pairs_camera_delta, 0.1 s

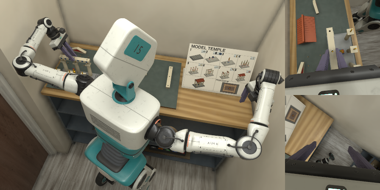R 532 81 1099, 7 59 81, 26 77 -59, 128. L -443 -241 1420, 41 62 67, -19 78 -60, 26. Base. Camera 2030, 2 -61 -79

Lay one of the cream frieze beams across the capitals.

R: position x=+0 y=+0 z=+0 | L: position x=+0 y=+3 z=+4 rotation rx=+0.1 ry=+0.0 rz=+0.0 grip=-12 | base forward=+0 left=+0 turn_left=+0.0
